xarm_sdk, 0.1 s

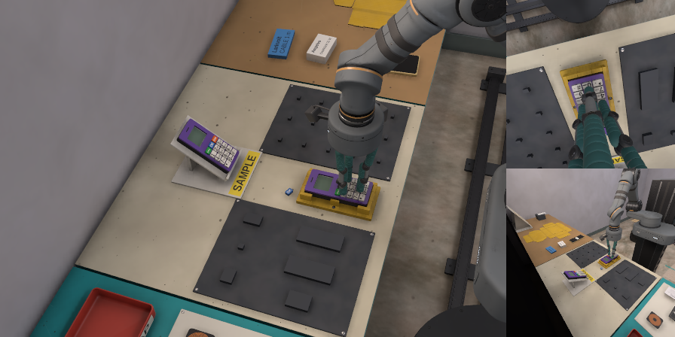R 411 -61 832, 0 0 -100, -48 88 0, 25. Camera 265 735 1830, 27 -59 -76, -94 -34 -7
arm.set_servo_cartesian([411.0, -60.6, 832.0, -179.9, 0.1, -151.1])
arm.set_gripper_position(168)

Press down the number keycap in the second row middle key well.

arm.set_servo_cartesian([411.0, -60.6, 833.4, -179.9, 0.1, -151.1])
arm.set_gripper_position(228)
